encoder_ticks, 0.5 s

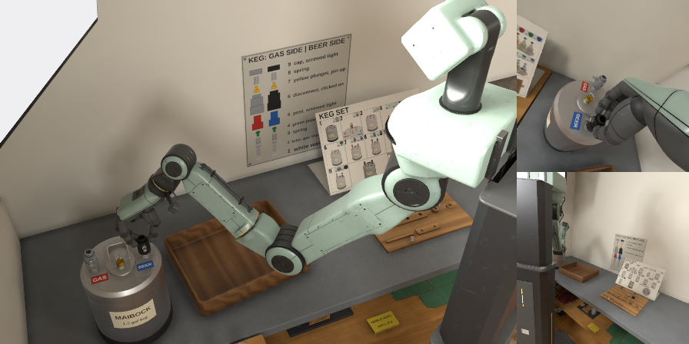R joints -18 34 98 15 -97 -18, 668 265 1066, 0 0 -100, 73 68 0, 23, tips 18 32 148, 31 75 151, 7 74 150, -13 51 67. Torso joints 699. Base. Camera -234 819 2115, 51 -58 -64, -76 -64 -3
1842,2432,3164,2215,943,1841,23,18,32,148,31,75,151,7,74,150,-13,51,67,699,0,0,2048

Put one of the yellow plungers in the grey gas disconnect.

1842,2431,3164,2215,942,1841,38,19,25,149,30,87,151,8,82,148,-13,48,77,699,0,0,2048
